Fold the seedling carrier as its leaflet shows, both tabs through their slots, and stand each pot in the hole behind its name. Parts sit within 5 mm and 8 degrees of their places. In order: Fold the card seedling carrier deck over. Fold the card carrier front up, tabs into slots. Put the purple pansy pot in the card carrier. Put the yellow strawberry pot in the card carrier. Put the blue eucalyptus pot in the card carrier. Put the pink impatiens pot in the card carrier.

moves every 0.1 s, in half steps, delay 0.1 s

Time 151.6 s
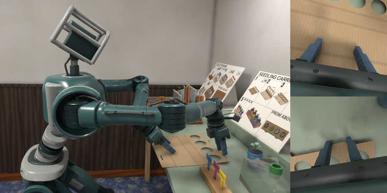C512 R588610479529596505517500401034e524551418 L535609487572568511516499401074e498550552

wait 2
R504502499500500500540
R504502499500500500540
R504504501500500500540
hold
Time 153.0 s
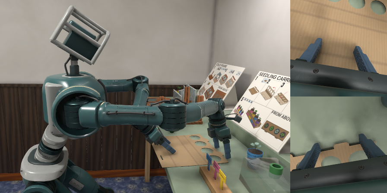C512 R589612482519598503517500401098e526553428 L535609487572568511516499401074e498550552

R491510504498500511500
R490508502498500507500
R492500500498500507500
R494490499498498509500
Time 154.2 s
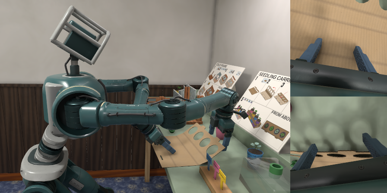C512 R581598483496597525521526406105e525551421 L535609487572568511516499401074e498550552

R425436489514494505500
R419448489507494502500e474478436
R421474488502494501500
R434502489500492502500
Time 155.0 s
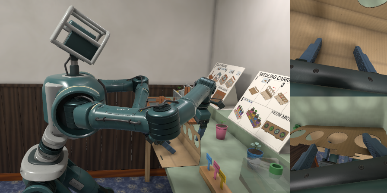C512 R551586479489592537532539414105e516550396 L535609486572568511516499401074e498550552

R457552494494490501500
R481526496
hold
hold
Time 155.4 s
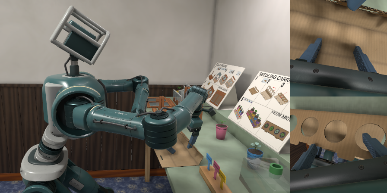C512 R543593478485592536537538415105e514553393 L535609486572568511516499401074e498551552

R506506501498498500500
hold
hold
R478530503498506500500
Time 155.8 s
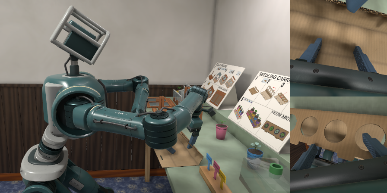C512 R543593478485592535538538416105e514553394 L535609486572568511516499401074e498550552

R456554506498510500500
R465556508502520501500
R484546512504526501500
R496534509505518503500
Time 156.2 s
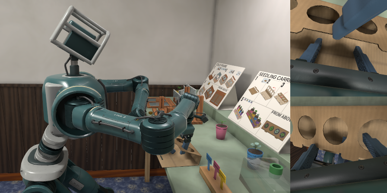C512 R537601479487592537531539413105e512556390 L535609486572568511516499401074e498550552

R503526503505508503500e493502489 L499530502
R506524499504504501500e494500491 L499516502
R504528499e497508497 L492500502
R504530499 L468488497500500510500
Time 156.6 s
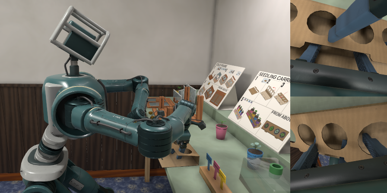C512 R536606480490591541523542412103e510557388 L534609487571569511516500401074e498550552

L445480493498500511536
L444486491498500517500
L457496494497500521500
L478500495
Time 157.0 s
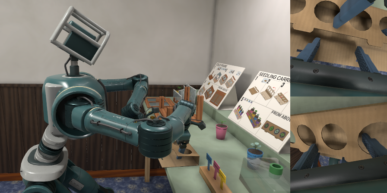C512 R536606480490591540523541412102e511557389 L523605485564576510515500401091e498549553

hold
L502502500500498502500
hold
hold
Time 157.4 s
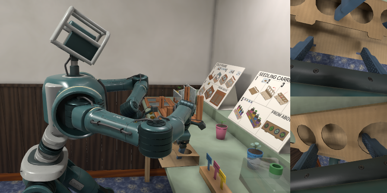C512 R536606480490591540523541412102e511557389 L521605485561579510516500401110e498549552

hold
hold
L504504499
L506506499
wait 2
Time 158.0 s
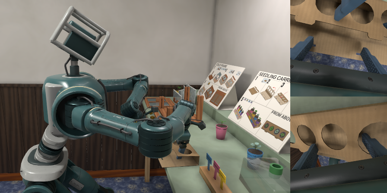C512 R536606480490591540522541412102e511557389 L521606485561579510516500401110e498549552

hold
L481506523498500507500
L457512543496498511500e496516544
L449522545495496514500e495522547
L457534533495496514500
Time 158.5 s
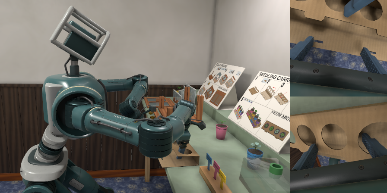C512 R536606480490591540522541411102e511556389 L515607491557582509517499401110e497551560

L476540518
L497540505
L513530501501500498500
L526512504502500493500
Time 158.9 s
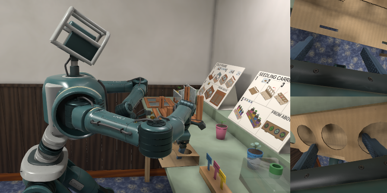C512 R536606480490591540522541411102e511557389 L511615494553584508518498402110e497555562

L521486503502500493500
L515468501502500491500
L516460500500500492500
L523458503500498492500
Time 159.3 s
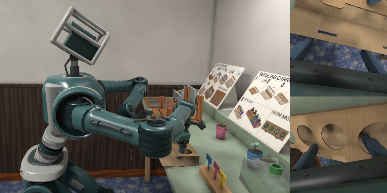C512 R536606480490591540522541411102e511557389 L514612495558581509518499402110e497553561

R502528500504498499500 L532460505500498492500
R502528500501498496500 L536468504501500494500
L538480505501500494500
R502528500502498500500 L536488504502502491500
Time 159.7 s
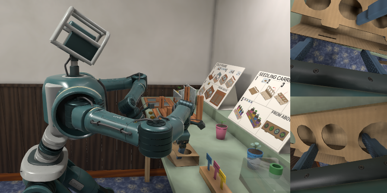C512 R536606480492592539523539411102e511557389 L519604496562578510518499402110e496548563

L530496505503502487500
R502528500502498501500 L524502505502500483500
L519504502502500489500
R504528499502498501500 L517502502
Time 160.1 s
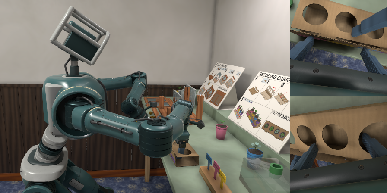C512 R536606480493592537524538411102e511556389 L524603497569571511516499401110e496546563

L515502501
L513504503
R502528500 L513504503
hold
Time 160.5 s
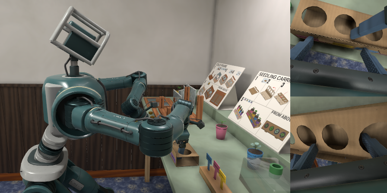C512 R536606480493593537523538410102e511556389 L526602497569571510515499401110e496546563

hold
R504508499 L482494502501496498466
R508486498 L459480508500494500500
R513454487 L458458531499492502500
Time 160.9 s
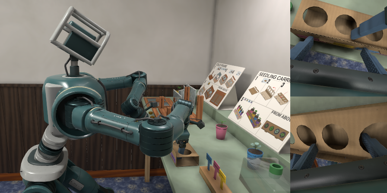C512 R536606480492593537523537410104e511556389 L523601497570571511516499401106e496545563

R513430478503500497471 L475438559499490504500e481472556
R515432484497510495500 L485430574499488506500e469452569
R516446498489518490500 L490432577499486506500e459436568
R513460509487524487500 L489434583499486504500e450446574
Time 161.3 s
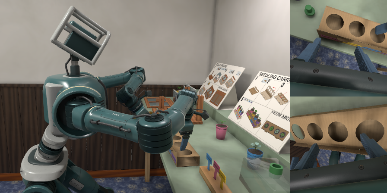C512 R540593476497593536520536409087e511550389 L518588510566573515524499403076e489535577

R510472516484528485500 L488442587499486506500
R509478519484528483500 L487454592498488507500
R509480519484528483500 L486464598498488507500
R509480519482528486500 L486478604499486506500
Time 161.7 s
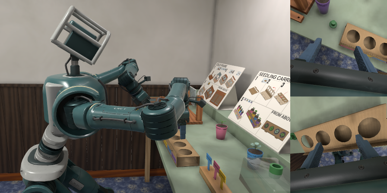C512 R542586480514596523504523403076e515543396 L515576529562576520533498406076e475530596

R509478519482528486500 L486490604499486504500
R508478517484530485500 L486496604499488504500
R506478517484530483500 L486500604499488506500
R506476517484528483500 L486502604499486506500
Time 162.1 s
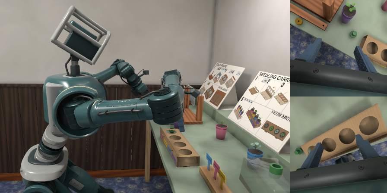C512 R543581484528596506484511402076e519536407 L511573552556579525542499409076e457536612

R506476515484528485500 L486502604499486504500
R506478515484528485500 L484502605499488504500
R506478515484526485500 L484502607499488504500
R502486510489516490500 L486502606499488506500
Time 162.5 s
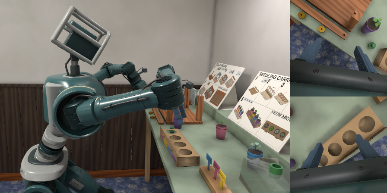C512 R545577487538592489466503406076e520531417 L508573573552581528549499413076e441541620

R501496504 L486500598499488504500
L491500558499492502500
L496500519
hold
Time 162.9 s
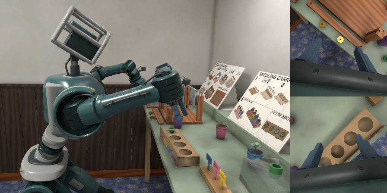C512 R545575488541590482459500409076e520529422 L506574592546583531556500417076e426547623

hold
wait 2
R498500500 L500500498
L500498498
hold
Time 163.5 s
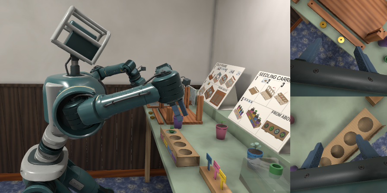C512 R545575488541590482460500409076e520529422 L505573592546583531556500417076e426547623

hold
hold
B500501500
B500503499
B501506497
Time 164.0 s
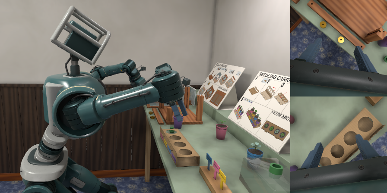C512 R545575488541590482460500409076e520529422 L505573592546583531556500417076e426547624

B502509496
R500500500 B502512495
B502515494
L498500500 B503518493
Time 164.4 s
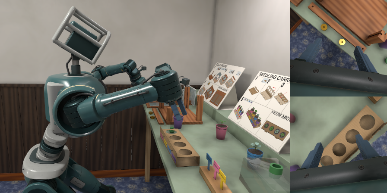C512 R544575491540590482458500409076e519529425 L507573596547583531555500417076e427547627

B504520492
B504523491
B504525490
B504527489
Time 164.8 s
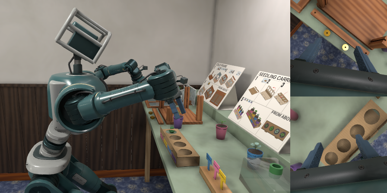C512 R544575498540590481456500410076e516529433 L509573604548583529553500415076e431547639

B505530488
B505532487
B506533486
B506534486
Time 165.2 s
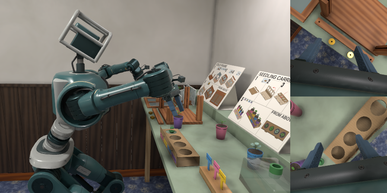C512 R543575507539590479452500412076e513529444 L512573615549583527549500413076e436547652

R500500500500500502500 B506536486
B506537485
B507538485
B507538485
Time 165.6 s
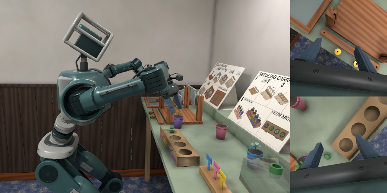C512 R542575517538590478449500414076e511529453 L516573625550583525546500411076e440547664

B507539484
B507539484
B507538484
B506538484
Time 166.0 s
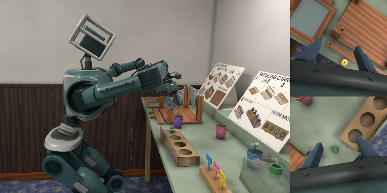C512 R543575529536590476445500417076e508529466 L522573638551583523541500409076e448547680

B506538485
R500500500 B506537486
B506536486
B506534486
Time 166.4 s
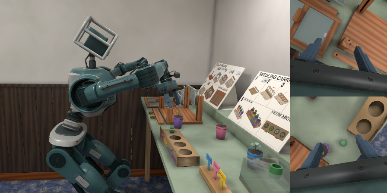C512 R543575540535590474441500419076e505529479 L527573650552583521537500407076e455547696

B506532486
B506531487
B505530488
B504527489
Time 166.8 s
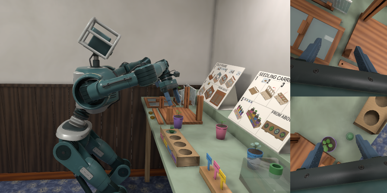C512 R544575549534590473438500422076e504529490 L533573660553583518533500406076e463547709

B504525490
B504522491
B503520492
B503517493
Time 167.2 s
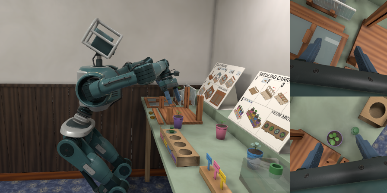C512 R545575557533590472435500424076e503529501 L538573668553583517530500405076e470547721

B503514494
B502511495
B501509497
B501506498
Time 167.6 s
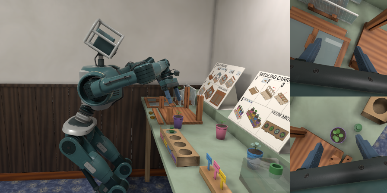C512 R546575560533590471434500425076e503529505 L540573672554583516529500404076e474547725

hold
hold
hold
hold
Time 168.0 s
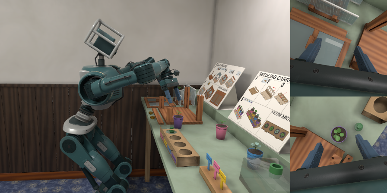C512 R546575561533590471434500425076e503529505 L540573672554583516528500404076e474547726

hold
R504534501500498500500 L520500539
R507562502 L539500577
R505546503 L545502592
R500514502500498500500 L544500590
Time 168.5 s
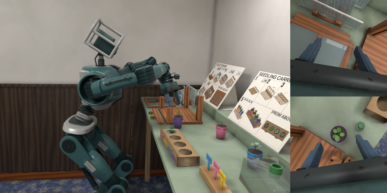C512 R547583561533590471434500425076e504533505 L546573683553583516528500404076e468550728

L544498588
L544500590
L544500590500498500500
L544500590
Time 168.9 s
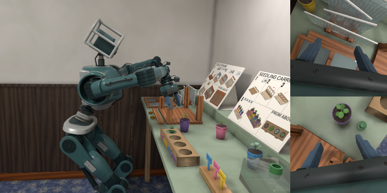C512 R547584561533590472435500424076e504533505 L555573703553583516529500404076e464551729

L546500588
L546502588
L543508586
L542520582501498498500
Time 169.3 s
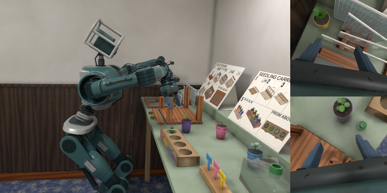C512 R547584561533590472435500424076e504533505 L564574720553583516529499404076e466552729

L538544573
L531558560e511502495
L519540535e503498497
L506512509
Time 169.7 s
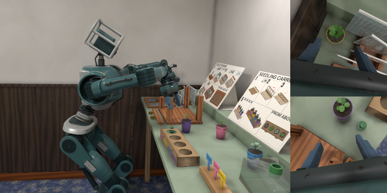C512 R547584561533590472435500424076e504533505 L572583738553583516530500405076e469552728

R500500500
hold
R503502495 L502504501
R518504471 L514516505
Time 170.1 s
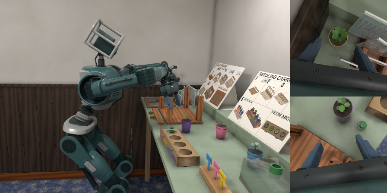C512 R547584561533590472435500424076e504533505 L572584738554583517530500405076e469552728

R532508445 L525530508
R537512433 L527534508
R536514438 L522530507
R531522449 L518528508
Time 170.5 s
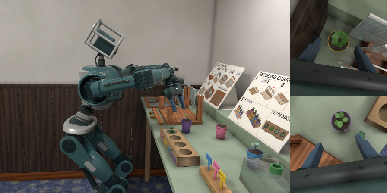C512 R554586550533590472435500424076e500536497 L577590740553583516530500405076e474553726

R526530463 L518528506
R521536474 L518528506
R517538484 L517526504
R514538488 L511516504
